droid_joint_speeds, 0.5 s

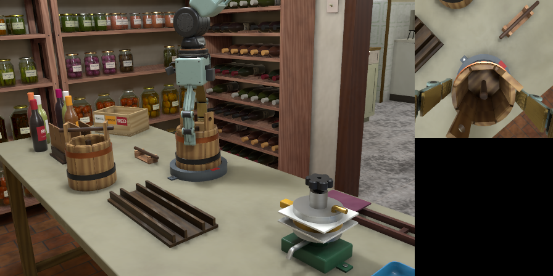R joints -13 53 80 0 46 -11, 927 204 901, 0 0 -100, 40 -92 0, 151. Torso joints 153. Base. Camera 173 1146 1243, 58 -77 -28, -80 -59 -4

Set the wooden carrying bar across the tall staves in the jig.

[0.00, -0.12, -0.03, 0.00, 0.15, 0.00, 0.37, 0.000, 0.000, 0.000, 0.000]
